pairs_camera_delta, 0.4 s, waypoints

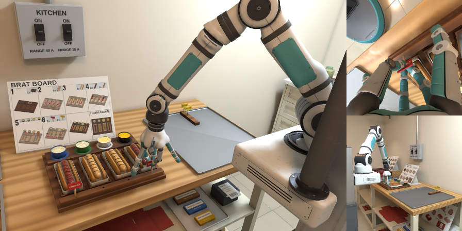R -79 175 996, -12 88 46, -53 -45 72, 1, tips 0 -6 145, 89 -29 146, 6 8 147, -6 8 148, -96 -31 142. Base. Camera 688, 9 -89 -44

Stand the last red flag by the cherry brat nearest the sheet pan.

position x=+0 y=+0 z=+0 rotation rx=-0.1 ry=+0.2 rz=-0.3 grip=+3 thumb thumb_x=+0 thumb_y=-2 thumb_z=-1 index index_x=+0 index_y=+0 index_z=+0 middle middle_x=+1 middle_y=+2 middle_z=+0 ring ring_x=-1 ring_y=+2 ring_z=+0 little little_x=-2 little_y=+0 little_z=-1 | base forward=+0 left=+0 turn_left=+0.0
